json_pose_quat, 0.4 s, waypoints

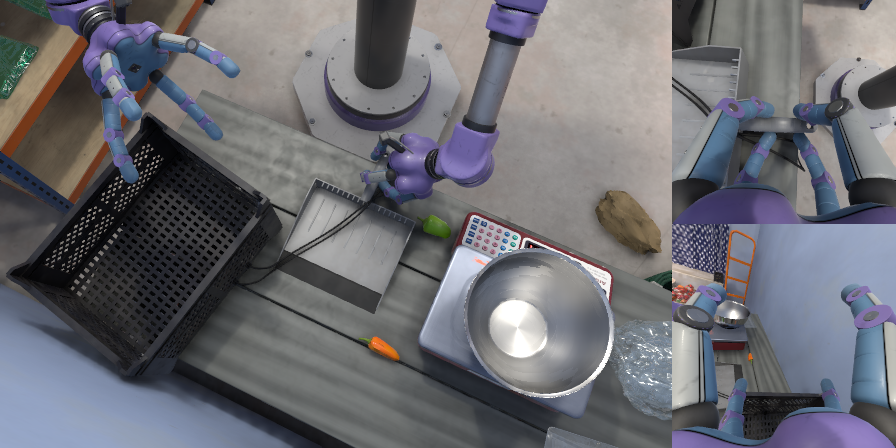R 640 -218 488, 61 79 -7, 71 -58 -40, 195, tips 0 -110 179, 109 0 179, 0 109 179, -109 0 179. L 470 81 56, -13 -57 -81, -77 -45 45, 44, tips 0 32 179, 33 1 179, 0 -31 179, -35 0 179. Camera 958 97 1239, -28 -7 -96, -23 97 -1
{"right": {"position": [0.640, -0.218, 0.488], "rotation": [0.420, -0.708, -0.182, -0.537], "gripper": 0.195, "thumb": [0.000, -0.110, 0.179], "index": [0.109, 0.000, 0.179], "middle": [0.000, 0.109, 0.179], "ring": [-0.109, 0.000, 0.179]}, "left": {"position": [0.470, 0.081, 0.056], "rotation": [0.301, 0.849, -0.428, 0.072], "gripper": 0.044, "thumb": [0.000, 0.032, 0.179], "index": [0.033, 0.001, 0.179], "middle": [0.000, -0.031, 0.179], "ring": [-0.035, 0.000, 0.179]}}

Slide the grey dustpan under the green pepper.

{"left": {"rotation": [0.302, 0.849, -0.427, 0.071], "gripper": 0.014, "thumb": [0.000, 0.003, 0.164], "index": [-0.004, 0.000, 0.158], "middle": [0.000, 0.004, 0.158], "ring": [0.003, 0.000, 0.159]}}
